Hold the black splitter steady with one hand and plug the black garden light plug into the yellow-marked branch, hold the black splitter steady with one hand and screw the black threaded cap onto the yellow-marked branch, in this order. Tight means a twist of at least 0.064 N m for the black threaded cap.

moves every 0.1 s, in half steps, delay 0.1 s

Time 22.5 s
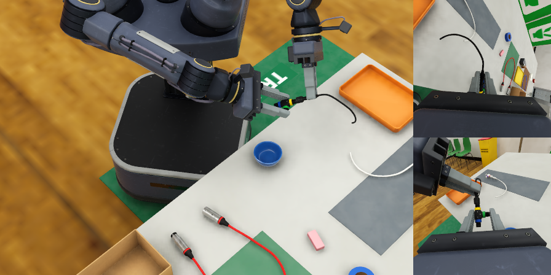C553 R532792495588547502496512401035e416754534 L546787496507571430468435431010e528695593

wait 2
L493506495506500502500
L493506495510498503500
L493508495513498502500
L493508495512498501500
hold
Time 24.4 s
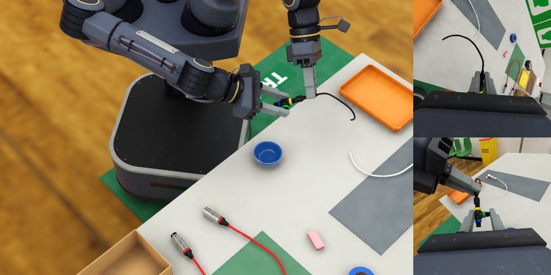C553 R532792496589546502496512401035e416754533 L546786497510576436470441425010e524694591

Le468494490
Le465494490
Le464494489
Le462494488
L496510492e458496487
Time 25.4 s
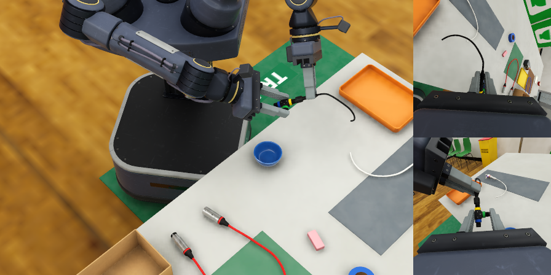C553 R532792495589546502496512401035e416754533 L546786496509574433469438428010e516693587

L495512494488508504500
L493508493492506504500
hold
hold
hold
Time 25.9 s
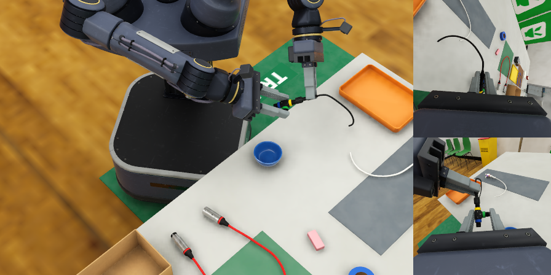C553 R532792495588547501495511401035e416754534 L546787496504566425467430437010e527695591

hold
hold
hold
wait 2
L494508498509500501500
L495506497517496500500
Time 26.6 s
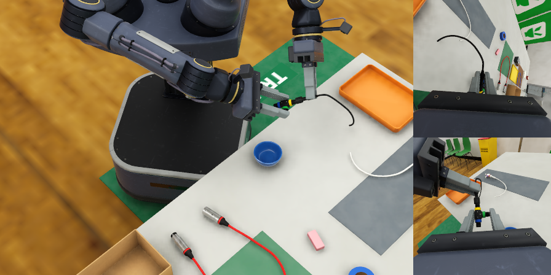C553 R532792495588547501495511401035e416754534 L546787496504566425467430437010e527695591

L496506495520494499500
L496508495522494501500
L496510495522494501500
L496510495524492500500
L495510494522494501500
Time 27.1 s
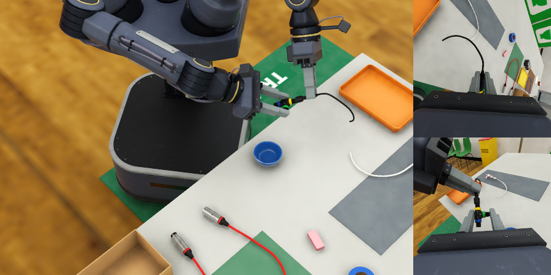C553 R532792495588547502496512401035e416754533 L546786496510577437470442425010e515693586

L493510495514498500500
hold
hold
hold
hold
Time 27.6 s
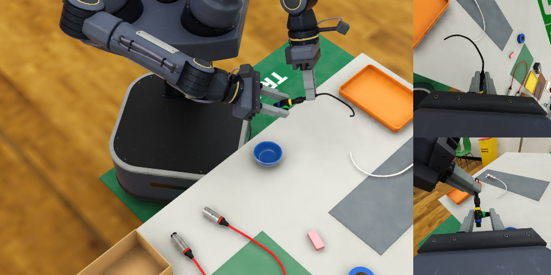C553 R532792495588547502496512401035e416754534 L546787496513582445472450418010e504693578

hold
hold
hold
hold
hold
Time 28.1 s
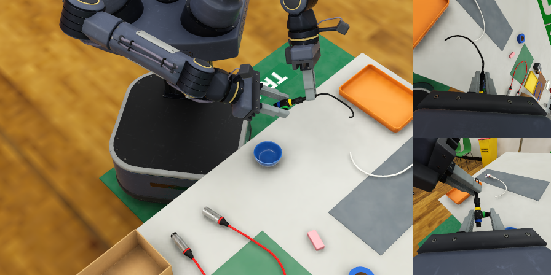C553 R532792495588547502496512401035e416754534 L546787496513582445472450418010e504693578

hold
L500506493492504504500
L503506492484508506500
L505506493478510507500
L501506491479510505500
L497508490482510504500
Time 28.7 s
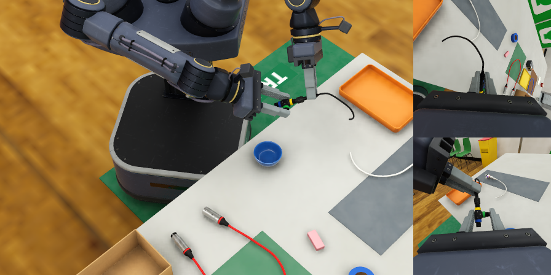C553 R533792495589546501495512401035e416754534 L547786496509576436469441426010e517693586

L495510489488508504500
L494510491
L495508494
hold
hold
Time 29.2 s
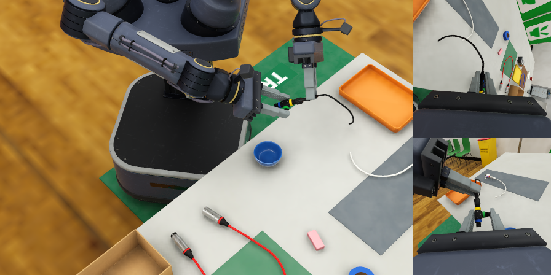C553 R533792495588547501495512401035e416754534 L546787496505570428467433433010e528695591

hold
L496508492
L493510493
L490510493
L485512494
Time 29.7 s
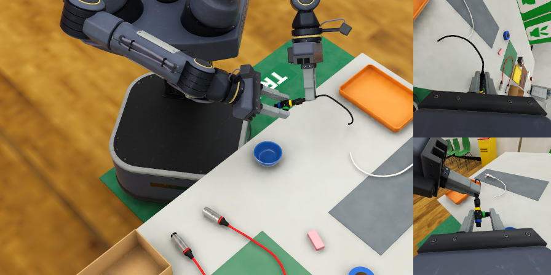C553 R532793495588547501495511401035e416754534 L546788496505569428467433433010e528695591

L479514495
L475514497
L472514497
L471514496
hold
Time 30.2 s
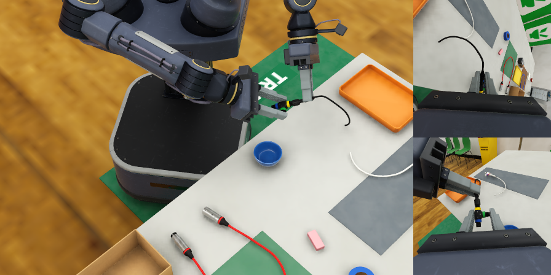C553 R531793495587548502495511401035e416754533 L544788496507569428468433433010e529696592

L475514497
hold
hold
hold
L496504495
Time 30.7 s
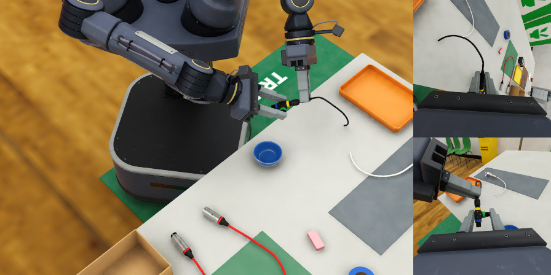C553 R531793495588548502496511401035e416754533 L543789496507569428468433433010e529696591

L510498493
L515498493
L515500493502500501517
L510500493500500500500
hold
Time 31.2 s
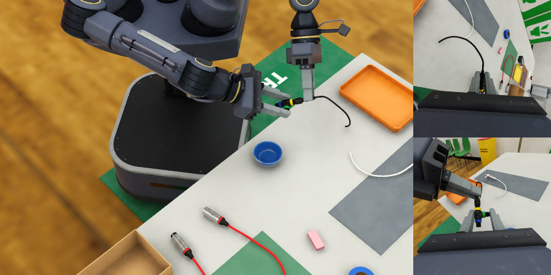C553 R533792495588547501495511401035e417754534 L545788496504570428467433433010e528696591

hold
hold
hold
hold
hold
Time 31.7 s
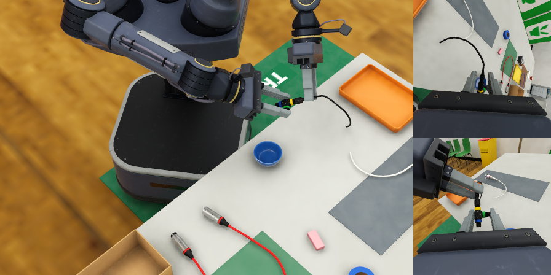C553 R533792495589546501495512401035e417754534 L546788496504569428467433433027e529696591

Le485494507
hold
hold
Le487496511
hold
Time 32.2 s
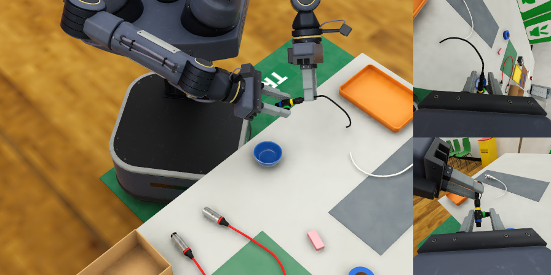C553 R533792495589547501495512401035e417754534 L546788496504569428467433433027e529696592

hold
hold
hold
Le492498514
hold
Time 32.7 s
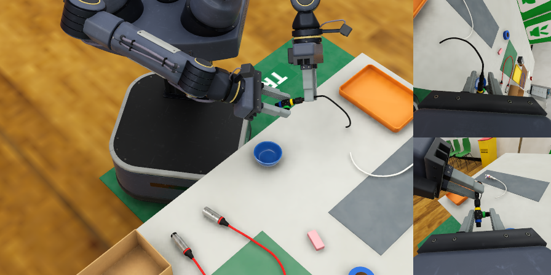C553 R533792495589547501495512401035e417754534 L546788495504569428467433433027e530696592

hold
hold
hold
L500506497502500501500
L498506496508500503500
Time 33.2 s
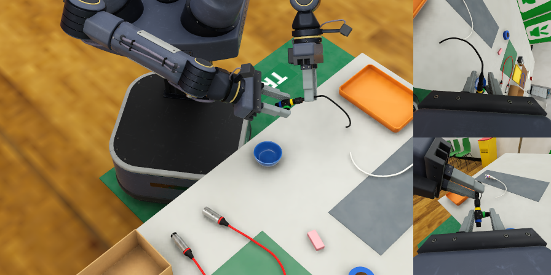C553 R533792495589547501495512401035e417754534 L546787495504570428467433433027e530696592

L500506497512500504500
L501508498515498503500
L500506500517498504500
L501506498517498504500
L501506498515500503500
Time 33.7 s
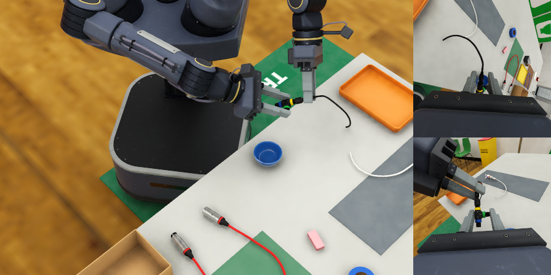C553 R533792495589547501495512401035e417754534 L545788495502577436469440426027e531696591

L500508497519498504500
L494510498541494512500e507504476
L492512501565490522500
L489514505584484530500
L492512504586478531500
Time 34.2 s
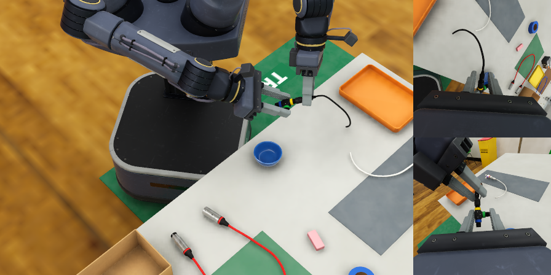C553 R533792495589547501495511401035e417754534 L544789496496592462477462410027e535699583

L491510506578474531500
L488508506573470532500
L489508505565470529500
L492508501551474524500
L494506501530484514500
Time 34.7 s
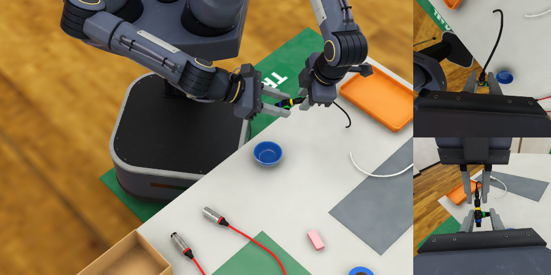C553 R533792495588547501495512401035e416754534 L541791498469592526503528404027e542715553

L498504499
hold
hold
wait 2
L504504498
hold
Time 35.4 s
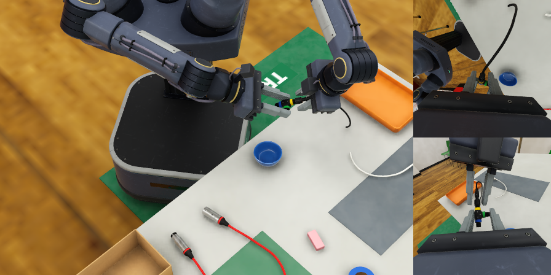C553 R533792495589547501495512401035e416754534 L540791498462586535507540409027e543720548

L504504498
hold
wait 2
L500502497501500498473
hold
hold
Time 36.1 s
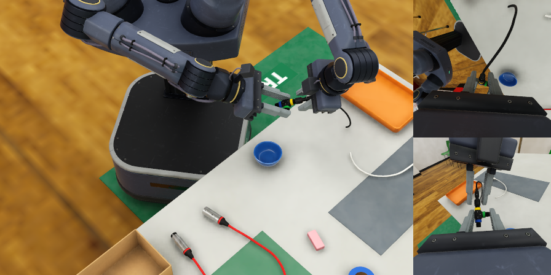C553 R533792495589547501495512401035e416754534 L540791498462586535508541409027e543720548

hold
hold
hold
hold
hold
hold
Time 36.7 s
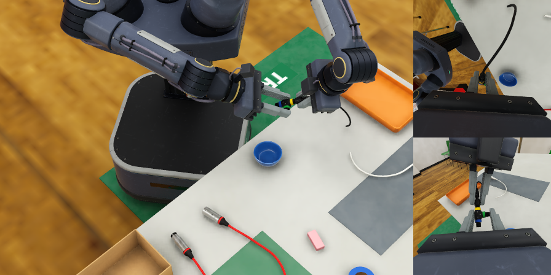C553 R533792495589547501495512401035e416754534 L540791498463586535508541409014e543719548

hold
hold
L500504497
L498504499497502500500
L498506496476510503500
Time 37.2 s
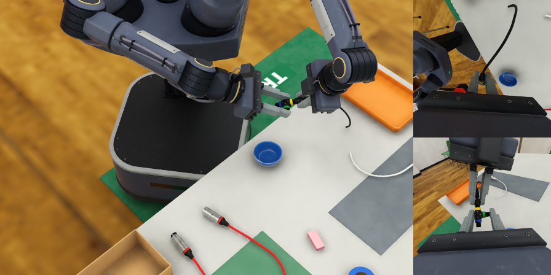C553 R533792495588547501495512401035e416754534 L540791498463586535508540409014e543719548

L499506494449522506500
L500504493425532508500
L499504492413536512500
L499502492411538511500
L499502492418536508500
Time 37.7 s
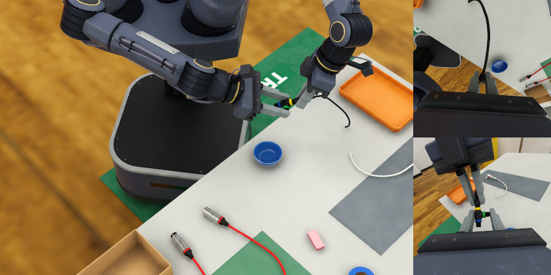C553 R533792495588547502496512401035e416754533 L540791497460591490483482403014e543708566

L497502490423534509500
L497500490425532508500
L496500492427532507500e517502534
L495500494424534507500e537518524
L496500495423536509500e552534513
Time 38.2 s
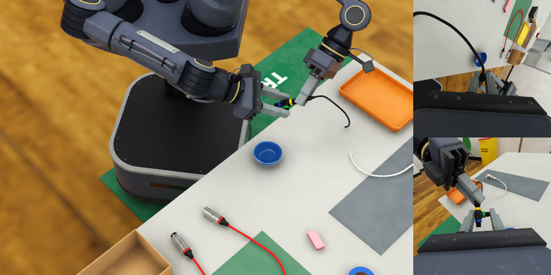C553 R533792495588547502496512401035e417754534 L539790495445564447462424447014e545705580

L495498494417538510500
L493496495409540511500
L494496498414536510500
L496496499424532510511
L496498499449522506500
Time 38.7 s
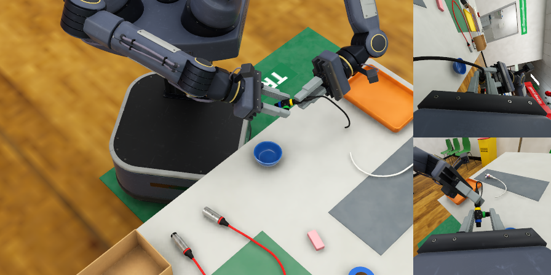C553 R533792495588547501495511401035e417753534 L539789495422512439465410527014e566723579

L497502498476510503500
hold
L498504499
hold
hold
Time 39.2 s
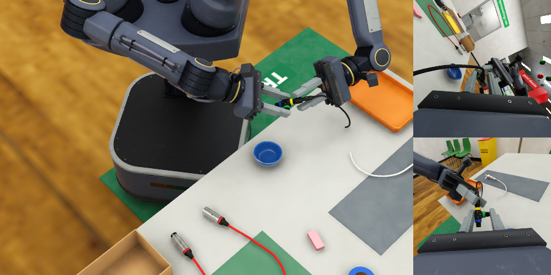C553 R533792495589546501495512401035e416754534 L538789495418501443469416544025e572732578

L502504497518494498500
L503506495542484496500
L503508495566472493500
L505510496583466490500
L506510499590462491500
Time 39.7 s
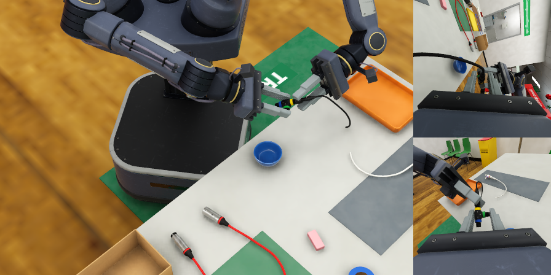C553 R533792495589547501495512401035e416754534 L538789495427526437462408506025e564721579

L506510499585464491500
L507510500582466492500
L507508500580466491500e437462495
L506506502580466491500e448474480
L503506502579466492500
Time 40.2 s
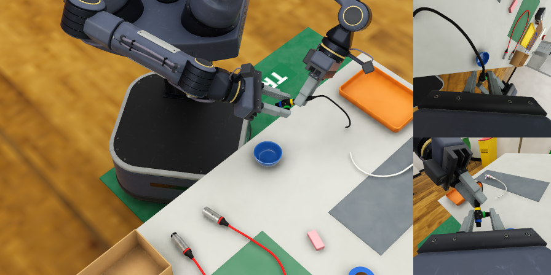C553 R533792495589547501495512401035e417754534 L539791496450575457466437430025e544705579

L505508503582464492500
L507508505587462491500
L505506503590462491500
L502504504589464489500
L502502504575468492500
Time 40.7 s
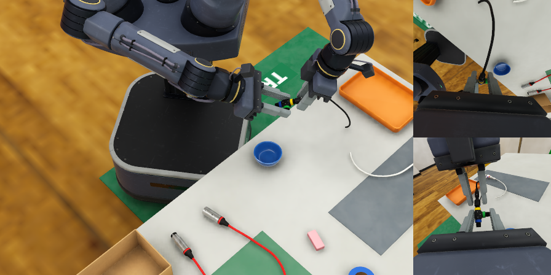C553 R533792495588547501495512401035e417754534 L540791497463592512494511401025e541710561

L500502503552478495500
L500504500526490499500
hold
hold
hold
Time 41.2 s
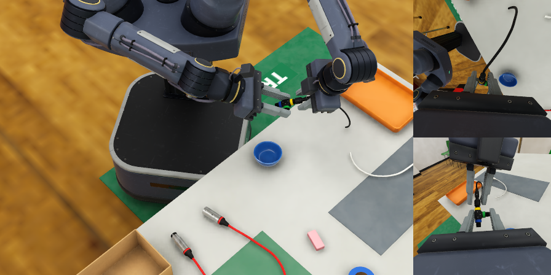C553 R533792495589547501495512401035e416754534 L540791498463586535508541409025e540719547

hold
L501504498499500502475
hold
hold
hold
hold
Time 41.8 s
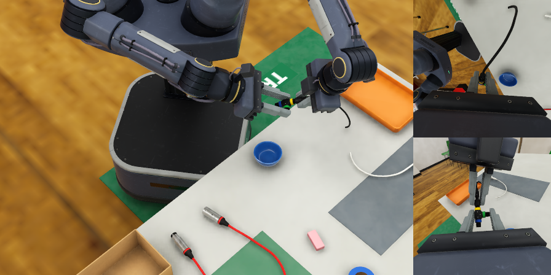C553 R533792495589546501495512401035e417754534 L540791498463586535508540409014e540718547

hold
L501504496487506501500
L502504494463516503500
L502504494438526508500
L501504491419534511500
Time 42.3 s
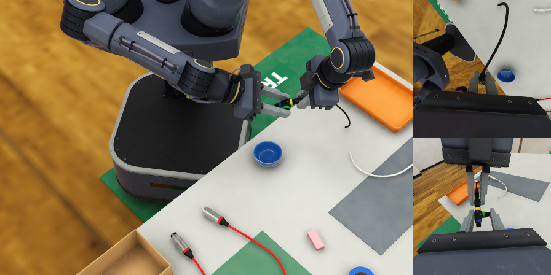C553 R533792495589546502496512401035e416754533 L540791498463591521500522403014e541715552

L500502490411538511500
L500500490413538509500
L500500490418536508500
L500500490423534509500
L500500493425532508500e515496540
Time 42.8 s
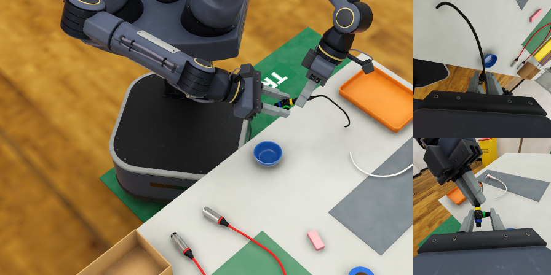C553 R533792495588547502496512401035e417754534 L539791496453580464470447421014e541704575

L497498493427532507500e532510530
L496498495424532507500
L496498495420534509500
L496496495413538509500
L498496496411538508500e585582494
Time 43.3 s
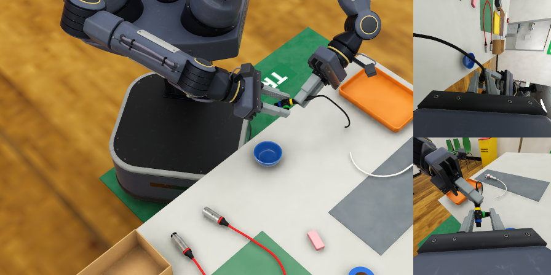C553 R533792495588547501495512401035e417753534 L539790495433538437461409487014e553711579

L497496498418534508500
L497498500439526506511
L497500500469514502500
hold
hold
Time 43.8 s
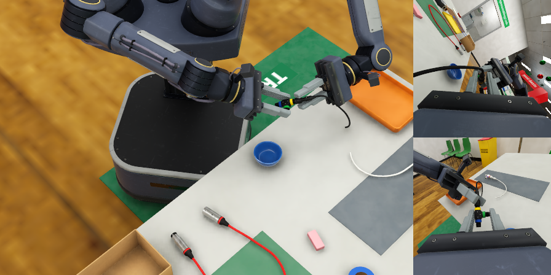C553 R533792495588547501495512401035e416754534 L538788495418501443469416544025e571731576

L502506497510496500500
L503508495531486498500
L503508495556478493500
L502510497577470491500
L504512498590462491500
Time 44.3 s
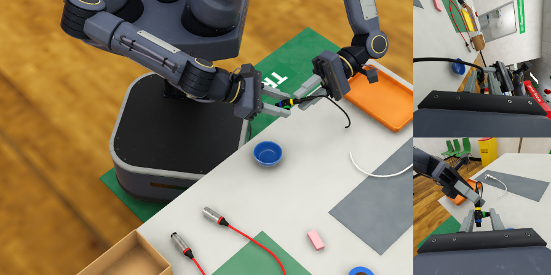C553 R533792495589547501495512401035e416754534 L538789495425521437463408514025e565722577

L506512499587462491500
L507510500583464490500
L507508500582466492500e433456501
L506508502579466492500e446472486
L504506501582466492500e461486475
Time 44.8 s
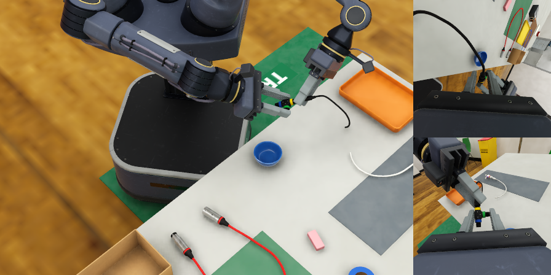C553 R533792495589547501495512401035e417754534 L539791496448572454465433435025e544705579

L503506502582466492500
L505508503585464491500
L504508505589462489500
L501504506590462491500
L502504504579466492500
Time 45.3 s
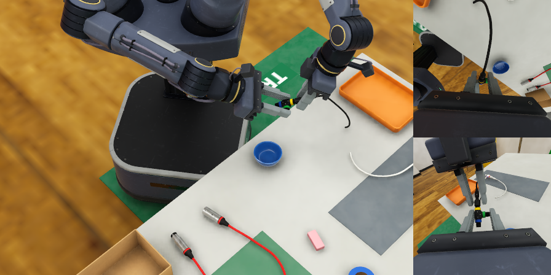C553 R533792495588547501495512401035e417754534 L540791497463593507491504400025e540708563

L500504503563474494500
L499504502537486497500
L500504500
hold
hold
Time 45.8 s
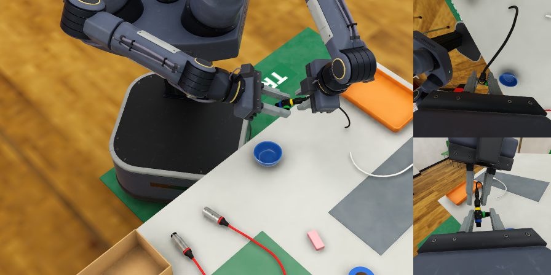C553 R533792495589547501495512401035e416754534 L540791498463586535508541409025e539718546

L501504496499500502475
hold
L502504497500500500500
hold
hold
hold
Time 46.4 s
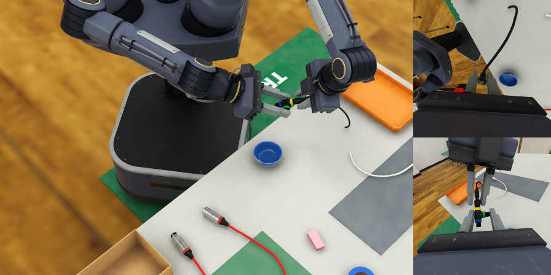C553 R533792495589547501495512401035e417754534 L540791498463586535508540409015e539718546

L501504498494502501500
L501504496472512505500
L502504494447522506500
L500504493425532508500
L501502491411538511500
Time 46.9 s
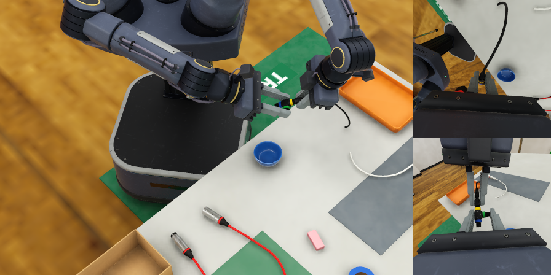C553 R533792495589546502496512401035e416754533 L540791498463591520499521402014e539713554

L500502490411538511500
L500502490417536510500
L500500490421534508500
L499500492424532507500e514494546
L497500493423534509500e535510537
